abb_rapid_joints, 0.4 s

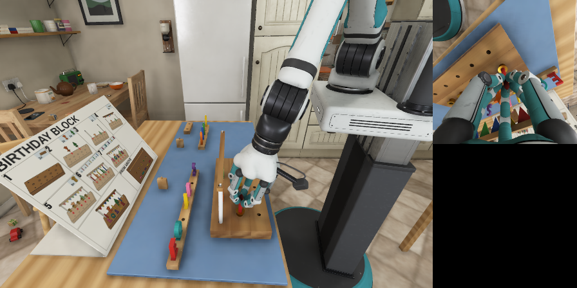R joints -62 33 111 -24 28 70, 356 455 102, 25 6 -97, 94 22 26, 13, tips 0 -13 148, 14 -5 147, 10 13 148, -8 12 148, -13 -3 149. Torso joints 766. Base. Camera 311 825 473, 25 -83 -51, -96 -27 -2
MoveAbsJ [-62.1,32.6,111.2,-24.4,28.0,69.5], vmax, fine, tool0;
g_MoveTo 12.8;
Set_thumb [0.0,-13.3,147.5];
Set_index [14.2,-4.6,147.2];
Set_middle [9.6,12.5,147.8];
Set_ring [-7.7,11.9,148.0];
Set_little [-13.0,-3.5,148.9];
Set_torso [765.5];
Set_base [0.0,0.0,0.0];

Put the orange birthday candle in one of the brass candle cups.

MoveAbsJ [-62.0,28.6,112.2,-22.4,30.6,67.1], vmax, fine, tool0;
g_MoveTo 21.7;
Set_thumb [0.0,-18.2,146.6];
Set_index [18.0,-5.8,146.0];
Set_middle [11.1,15.2,146.6];
Set_ring [-10.9,15.3,147.0];
Set_little [-18.2,-6.1,147.1];
